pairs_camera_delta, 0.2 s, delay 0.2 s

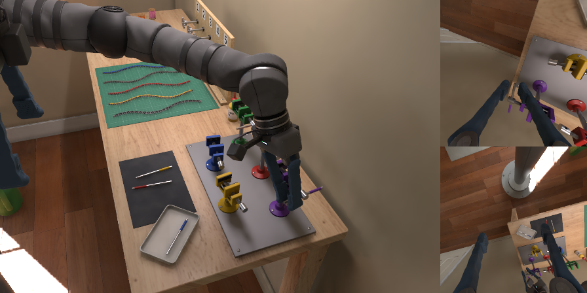R -262 -7 466, -4 75 66, -24 -65 72, 124. L 140 105 719, 26 87 42, -43 -28 86, 22. Camera 677, 4 -75 -66

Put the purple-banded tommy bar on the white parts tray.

L: position x=-2 y=+0 z=+0 grip=-22
